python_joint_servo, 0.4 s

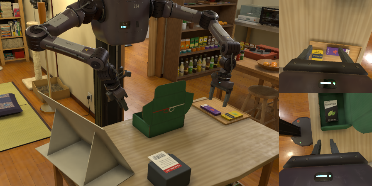R joints 45 67 -68 114 -61 -4 38, 380 -183 891, 1 43 -90, 100 -2 0, 30. L joints 76 48 -96 72 -68 4 22, 534 306 869, -1 -14 -99, -100 2 1, 89. Torso joints 799. Base. Camera 1417 -823 1494, -75 53 -40, 56 83 3
right.servo_j([0.781, 1.174, -1.180, 1.996, -1.063, -0.066, 0.666])
right.gripper.move(0.030)
left.servo_j([1.322, 0.845, -1.677, 1.255, -1.190, 0.069, 0.383])
left.gripper.move(0.089)
torso.move(0.799)
base.move(0.000, 0.000, 0.000)

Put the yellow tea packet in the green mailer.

right.servo_j([0.780, 1.176, -1.180, 1.998, -1.061, -0.065, 0.665])
left.servo_j([1.314, 0.721, -1.743, 0.814, -1.170, 0.228, 0.095])
left.gripper.move(0.085)
